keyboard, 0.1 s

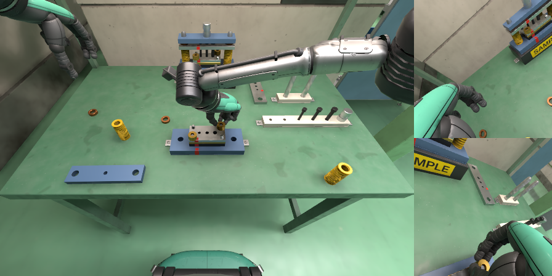R 38 388 365, 4 100 0, 72 -3 69, 8, tips 24 38 122, 23 58 124, 6 64 125, -10 43 55, -22 42 50. L -286 203 380, -1 100 -1, 0 -1 -100, 71, tips 15 -4 124, 24 -89 125, 6 -89 125, -10 -40 66, -21 -39 59. Base. Head 0 44. Camera 462, 0 79 62, 100 0 0

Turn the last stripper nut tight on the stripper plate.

R> w1 x8 thumb 0 2 -1 index 0 -2 0 L> x1
